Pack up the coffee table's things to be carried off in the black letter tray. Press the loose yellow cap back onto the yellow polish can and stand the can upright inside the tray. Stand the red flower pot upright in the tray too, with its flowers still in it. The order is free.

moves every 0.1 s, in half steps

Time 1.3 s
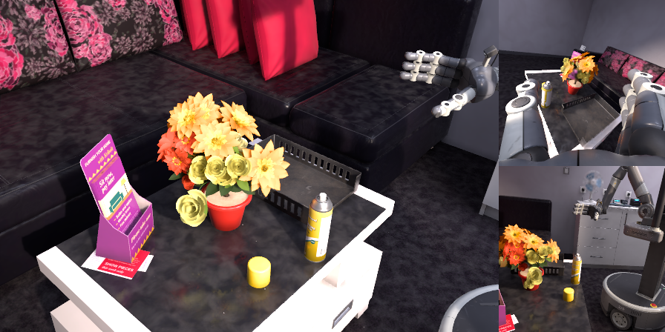C533 R613618525401507485483476596152t500408676i530590678m500590678r470590678e699523501

hold
R500502500
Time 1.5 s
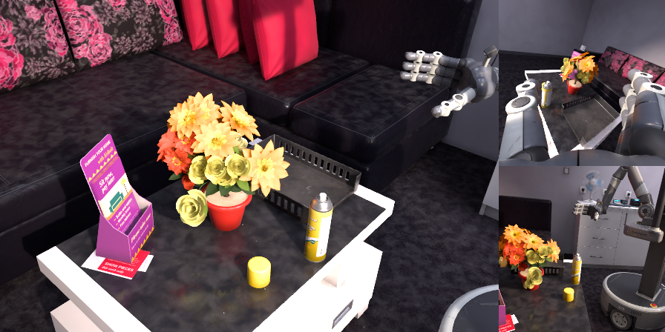C533 R613618525401507485483476596152t500408676i530590678m500590678r470590678e699523501

R500510500e500512500
R500522500e500522498
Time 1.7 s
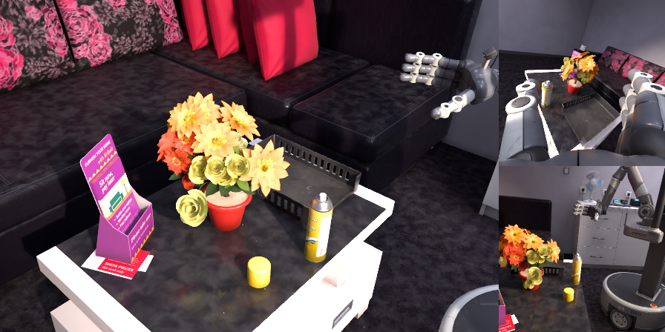C533 R613620525401507485483476596152t500408676i530590678m500590678r470590678e699524501

R500532500e500534498
R500540500e500540502
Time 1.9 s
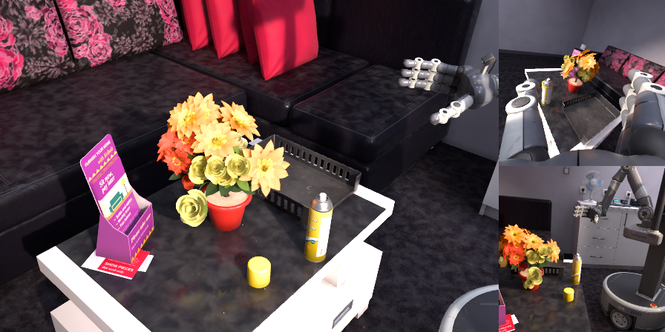C533 R613624525401507485483476596152t500408676i530590678m500590678r470590678e699528501

R500548500e500546508
R500550500e500546510
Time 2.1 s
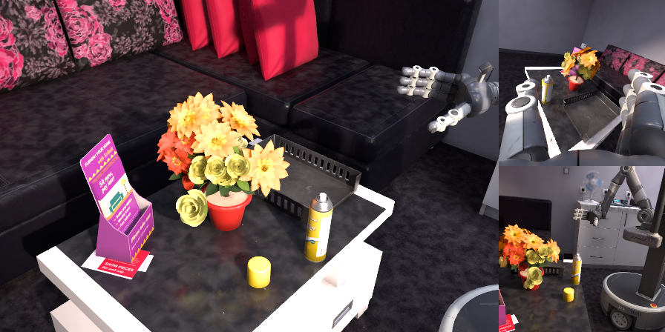C533 R613630525401507485483476596152t500408676i530590678m500590678r470590678e699533502

R500544500e500544504
R500540500e500540498
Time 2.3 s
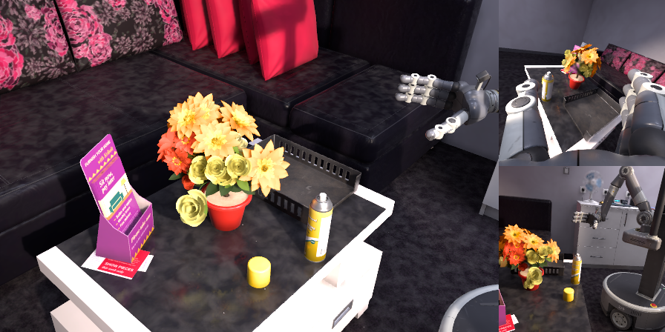C533 R613635525401507485483476596152t500408676i530590678m500590678r470590678e699538503

R500540500e500540498
R500540500e500540500
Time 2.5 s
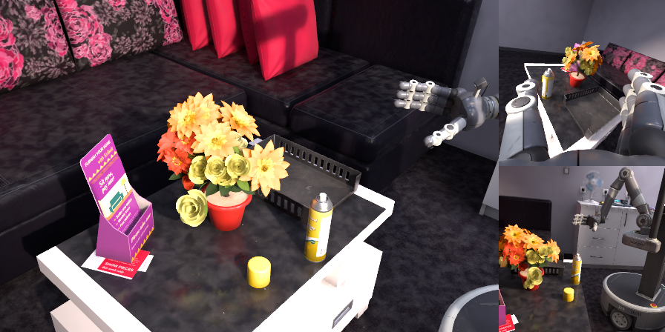C533 R613640525401507485483476596152t500408676i530590678m500590678r470590678e699542503

R500538500e500538498
R502538500e500538498
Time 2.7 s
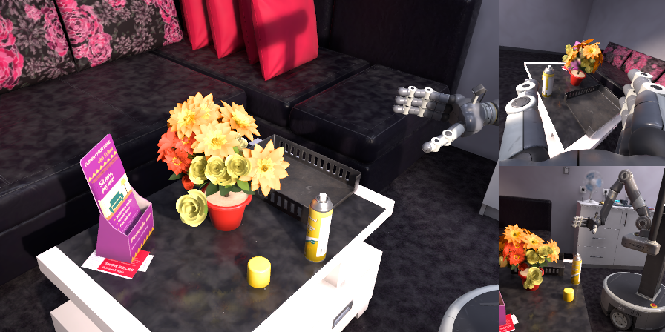C533 R613644525401507485483476596152t500408676i530590678m500590678r470590678e699547503

R502538500e500538498
R500538500e500538500
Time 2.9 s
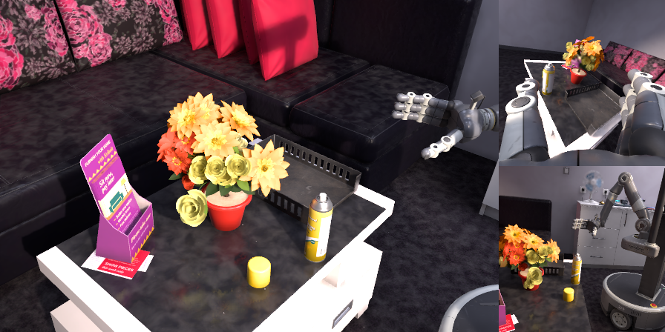C533 R613648525401507485483476596152t500408676i530590678m500590678r470590678e699551503

R500540500e500540500
R500540500e500540498
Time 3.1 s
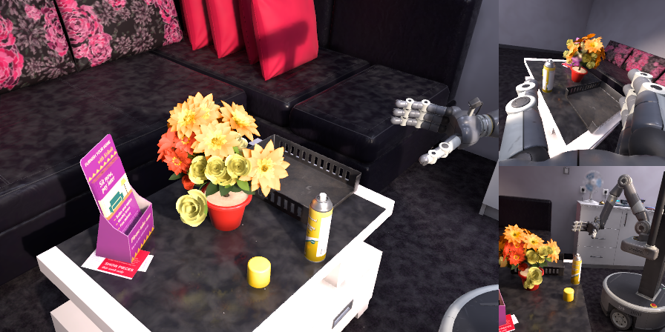C533 R613653525401507485483476596152t500408676i530590678m500590678r470590678e699555503

R500540500e500542500
R500538500e500538498
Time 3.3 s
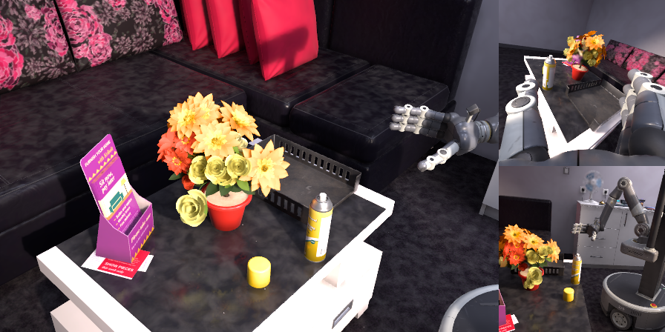C533 R613656525401507485483476596152t500408676i530590678m500590678r470590678e699560503

R500538500e500540498
R500540500e500540500
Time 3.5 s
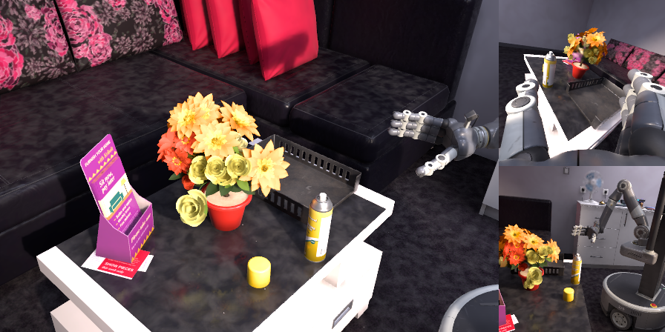C533 R613662525401507485483476596152t500408676i530590678m500590678r470590678e699564502

R500540500e500540500
R500534500e500536494
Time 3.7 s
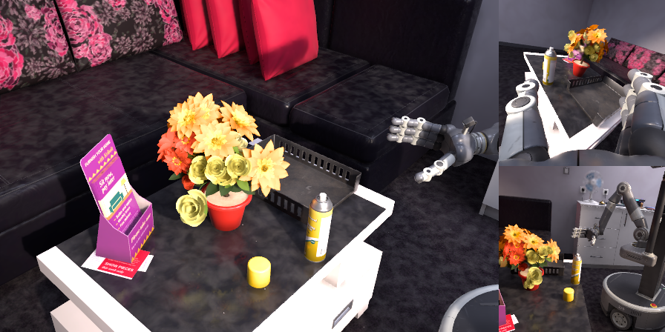C533 R613666525401507485483476596152t500408676i530590678m500590678r470590678e699569503

R500522500e501528486
R500512500e500516492
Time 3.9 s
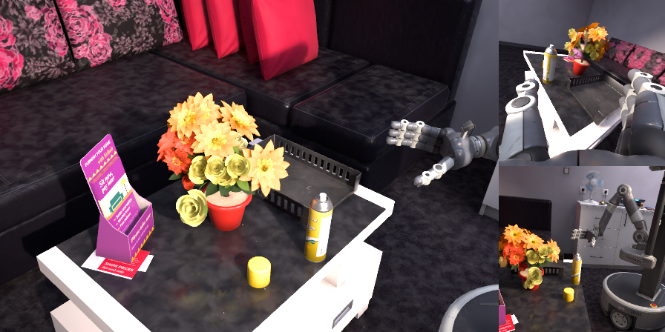C533 R613668525401507485483476596152t500408676i530590678m500590678r470590678e699572501

hold
hold
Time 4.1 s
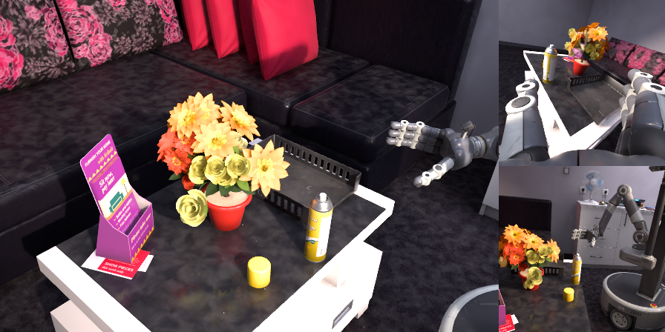C533 R613668525401507485483476596152t500408676i530590678m500590678r470590678e699573501

hold
hold
hold
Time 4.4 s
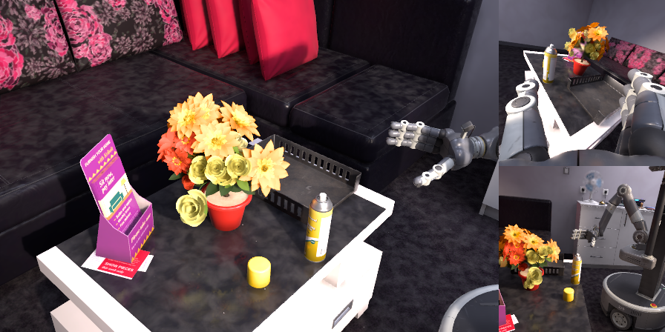C533 R613668525401507485483476596152t500408676i530590678m500590678r470590678e699573501

Re514502505
Re530504507
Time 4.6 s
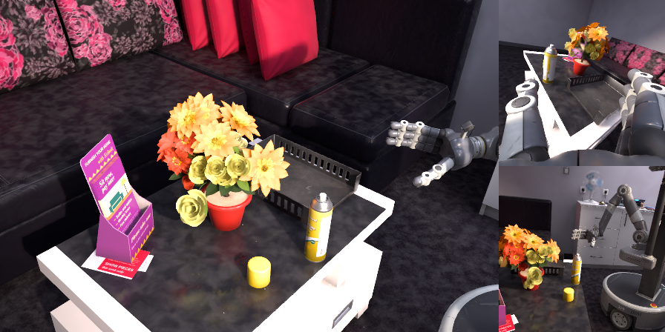C533 R613668525401507485483476596152t500408676i530590678m500590678r470590678e700573501

Re534504509
Re534506509
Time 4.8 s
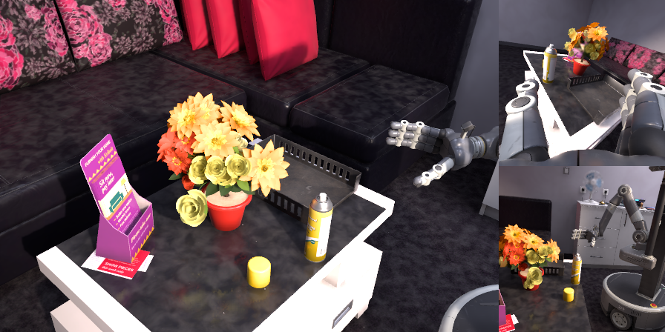C533 R613668525401507485483476596152t500408676i530590678m500590678r470590678e704573502

Re536506509
Re538508509
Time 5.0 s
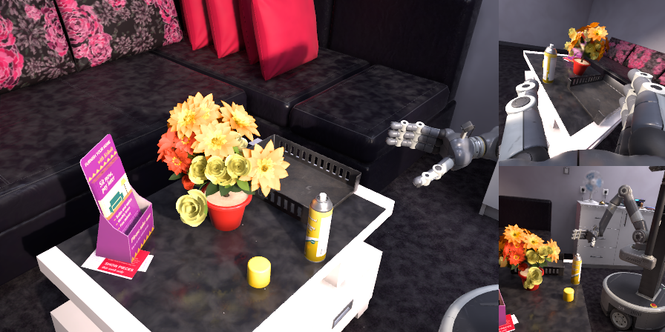C533 R613668525401507485483476596152t500408676i530590678m500590678r470590678e708574503

Re538508509
Re538510511
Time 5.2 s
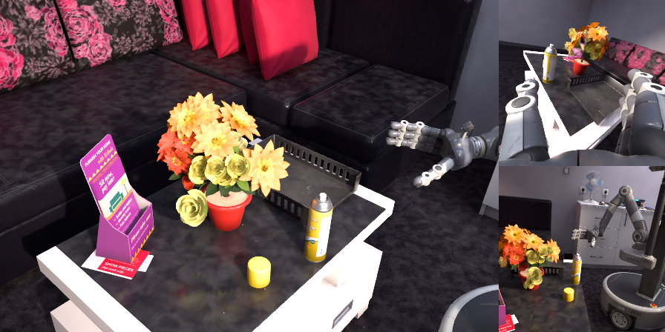C533 R613668525401507485483476596152t500408676i530590678m500590678r470590678e712575504

Re540512511
Re542514510
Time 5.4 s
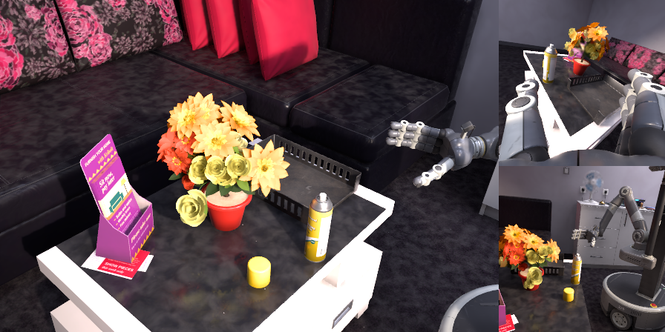C533 R613668525401507485483476596152t500408676i530590678m500590678r470590678e716576506

Re542514510
Re542516510
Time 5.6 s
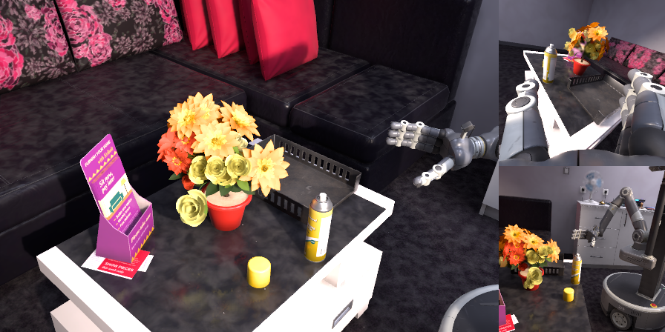C533 R613668525401507485483476596152t500408676i530590678m500590678r470590678e721578507

Re544518512
Re546520510
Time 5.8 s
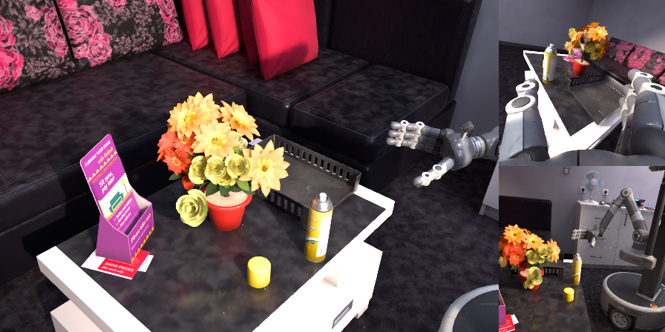C533 R613668525401507485483476596152t500408676i530590678m500590678r470590678e726580508

Re546524510
Re546526510
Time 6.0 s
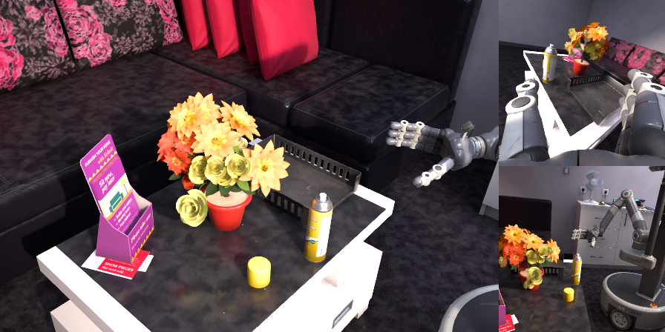C533 R613668525401507485483476596152t500408676i530590678m500590678r470590678e731583509

Re548528510
Re548530510
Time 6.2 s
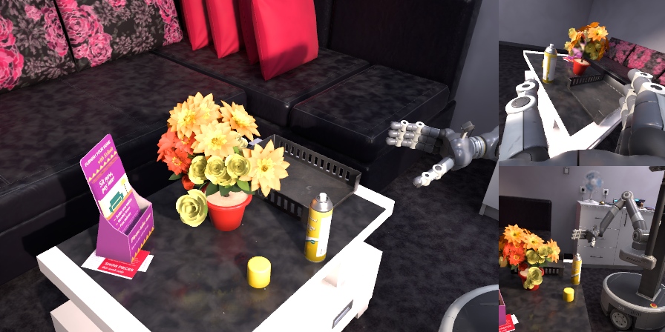C533 R613668525401507485483476596152t500408676i530590678m500590678r470590678e736586510

Re548532510
Re548534510
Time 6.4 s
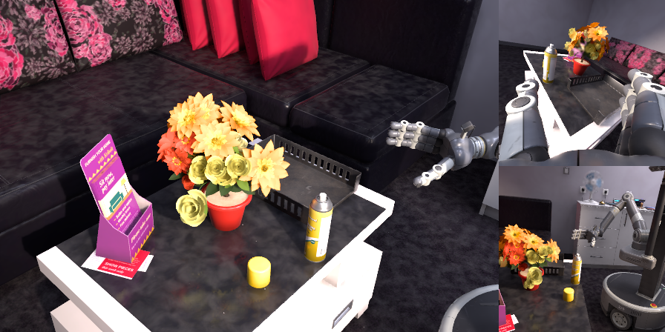C533 R613668525401507485483476596152t500408676i530590678m500590678r470590678e741589511

Re548538510
Re546540510
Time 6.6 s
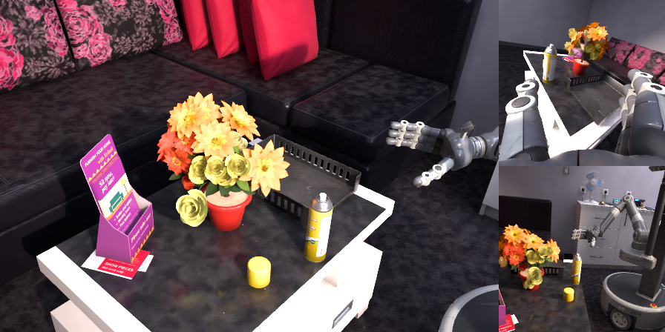C533 R613668525401507485483476596152t500408676i530590678m500590678r470590678e747594513

Re544542508
Re544544508
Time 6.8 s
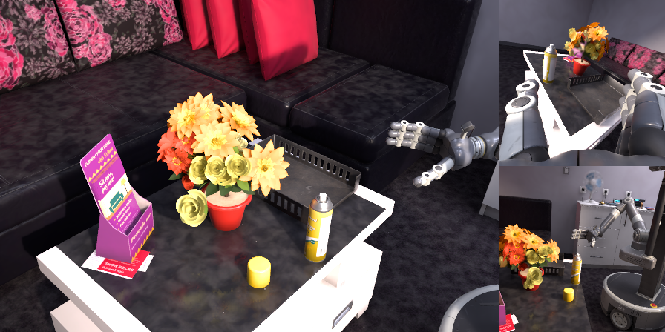C533 R613668525401507485483476596152t500408676i530590678m500590678r470590678e752598514

Re542546506
Re540546505
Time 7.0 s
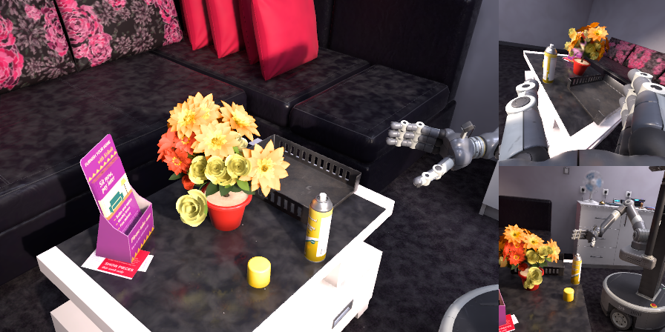C533 R613668525401507485483476596152t500408676i530590678m500590678r470590678e756604514

Re538548505
Re534548505
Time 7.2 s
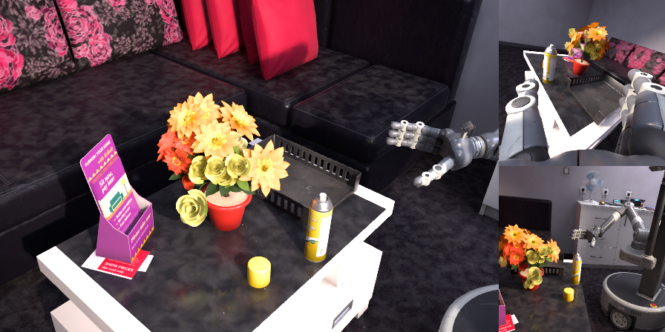C533 R613668525401507485483476596152t500408676i530590678m500590678r470590678e761609515

Re532548503
Re530544501
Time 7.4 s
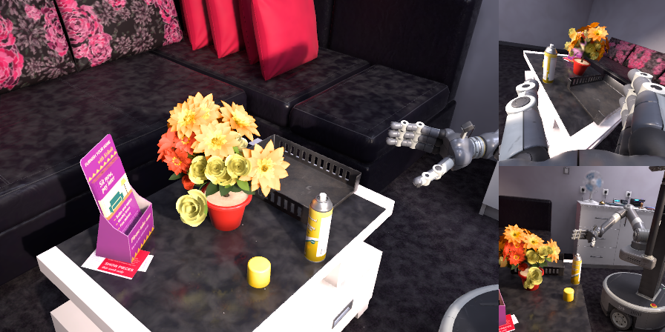C533 R613668525401507485483476596152t500408676i530590678m500590678r470590678e764615515

Re526546501
Re522546503
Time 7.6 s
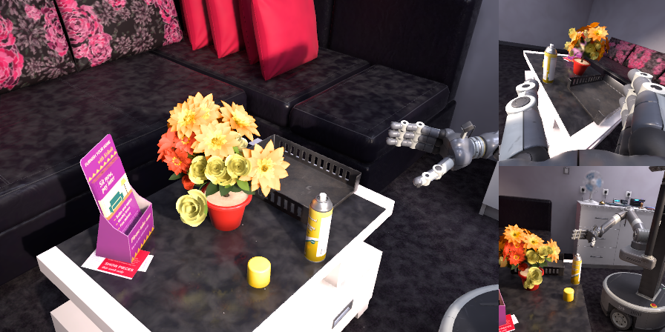C533 R613668525401507485483476596152t500408676i530590678m500590678r470590678e767620516

Re522540501
Re518540501
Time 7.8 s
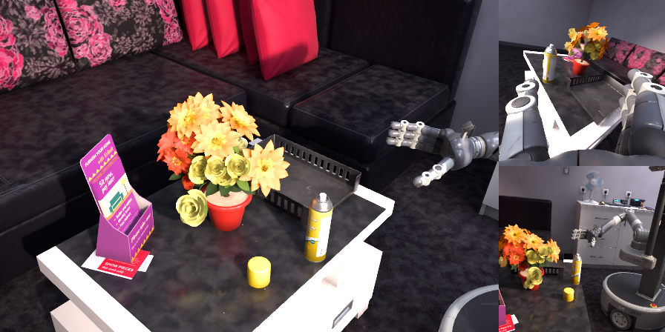C533 R613668525401507485483476596152t500408676i530590678m500590678r470590678e769624516

R500500498t500501500i500499500m500499500r500499500e516540501
R492496492500500498500t500509500i500491500m500491500r500491500e508522502
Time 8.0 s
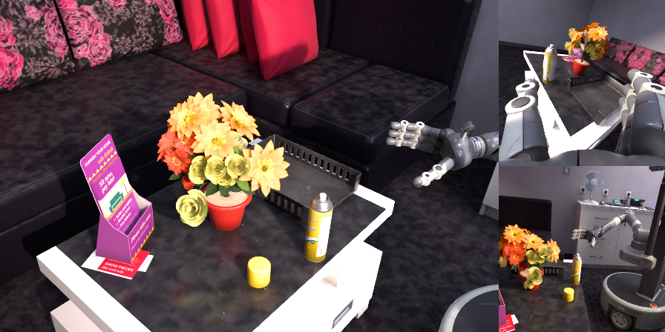C533 R613668525401507485483476596152t500408676i530590678m500590678r470590678e771629516

R481494481500502492500t500512500i500488500m500488500r500488500e494500506
R463488465501504486500t500511499i500489499m500489499r500489499
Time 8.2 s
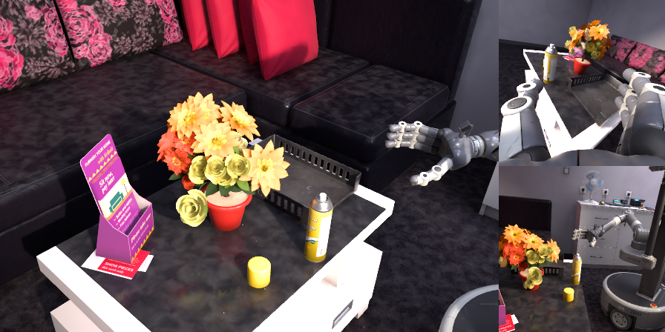C533 R610668522402511486484477596139t500418677i530579679m500579679r470579679e771629517

R448480448499506480500t500508499i500490499m500490499r500490499
R438476438499508476500t500507500i500489500m500489500r500489500
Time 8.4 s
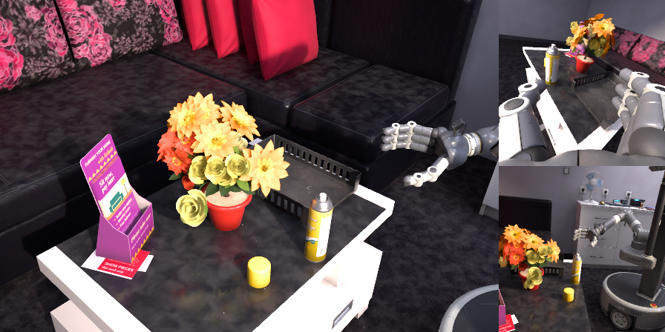C533 R603665516403519488484479596128t500422676i530573678m500573678r470573678e767628519

R437476430499510474500t500506500i500488500m500488500r500488500
R439476426499510474500t500507500i500488500m500488500r500488500e424494551
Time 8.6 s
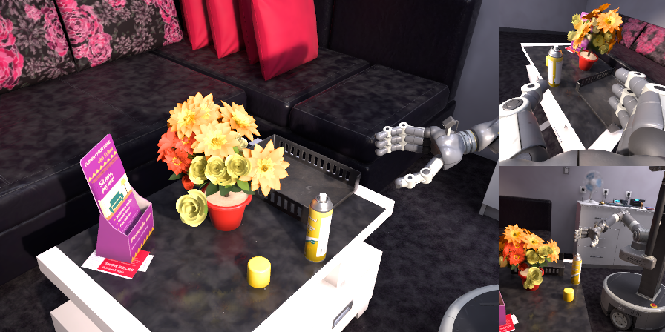C533 R596663508405529491485481597117t500426676i530566678m500566678r470566678e761629524

R439474422499512474500t500507499i500488500m500488500r500488500e400458546
R439474420497514474500t500508499i500495500m500495500r500495500e385430536
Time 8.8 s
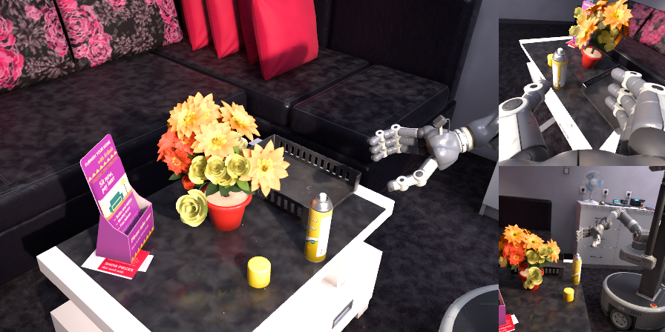C533 R589660500408538495488483598105t500430676i530559678m500559678r470559678e751624529

R441478418497514476500t500509499i500495500m500495500r500495500e373404513
R443480416497514476500t500510500i500496500m500496500r500496500e370386489
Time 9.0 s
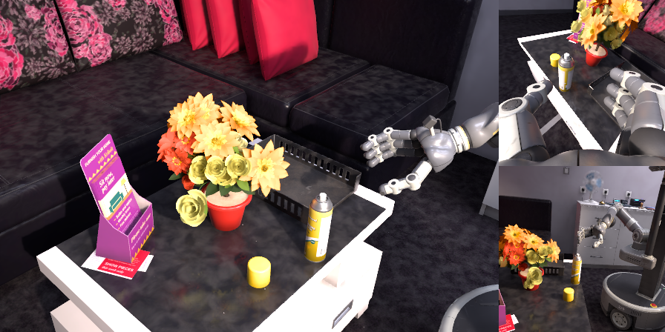C533 R583658491412547500492485599099t500435676i530557678m500557678r470557678e737614531

R443482414497514478500t500504500i500499500m500499500r500499500e369380465
R445484412497516478500t500506501i500495500m500495500r500495500e372380441
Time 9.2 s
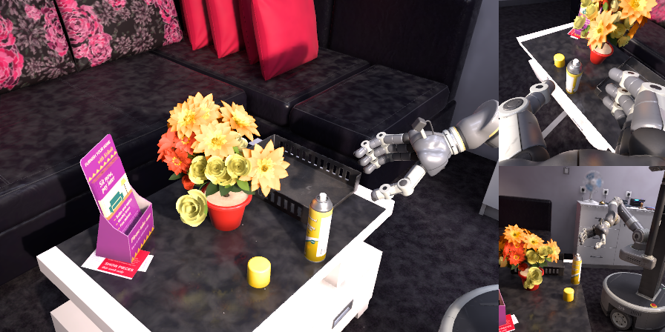C533 R577657481416554504496488599094t500438676i530556678m500556678r470556678e722600528

R445486412495516480500t500502500i500499500m500499500r500499500
R447490414495516482500t500505500
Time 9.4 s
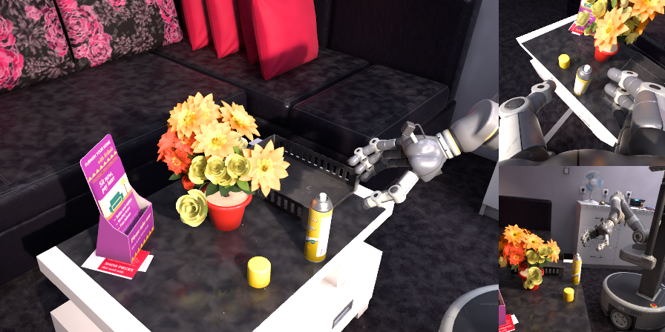C533 R571656471421561508502490599090t500440676i530554678m500554678r470554678e709588520

R449494418495516482500t500508500i500497500m500497500r500497500e397422410
R453498422495514484500t500501500i500500501m500500501r500500501e405442414
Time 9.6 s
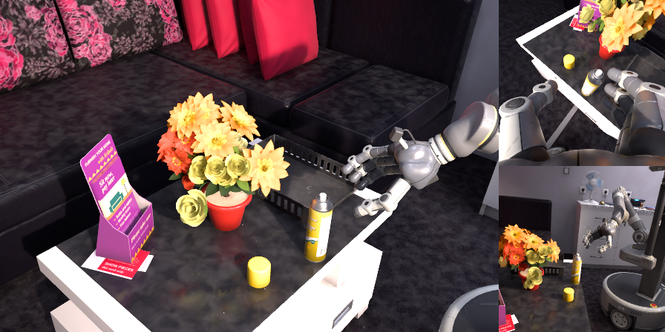C533 R565655462426566511508492599086t500444676i530553678m500553678r470553678e697579509

R456502432495514486500t500501500i500501500m500501500r500501500e417460425
R458504440497512486500t500499500
